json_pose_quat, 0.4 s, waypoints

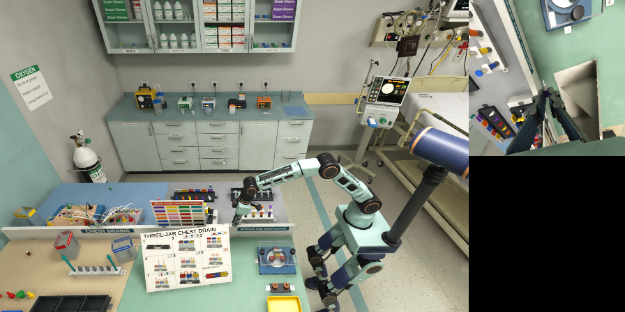R 705 20 1044, 25 -2 -97, 0 100 -3, 9. Base. Camera 724 806 2056, -2 -81 -59, -100 2 0
{"arm": {"position": [0.705, 0.020, 1.044], "rotation": [0.128, -0.004, 0.992, -0.013], "gripper": 0.009}, "base": [0.000, 0.000, 0.000]}

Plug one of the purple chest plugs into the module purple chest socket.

{"arm": {"position": [0.710, 0.021, 1.188], "rotation": [0.337, -0.001, 0.941, -0.008], "gripper": 0.000}}
